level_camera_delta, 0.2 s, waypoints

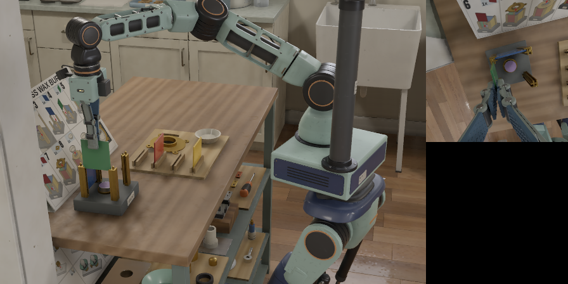R -311 679 1485, 0 100 0, 23 0 97, 3. Base. Camera 882, -1 42 91, 100 1 0

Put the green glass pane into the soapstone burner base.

R500540500500500500497 B500500500
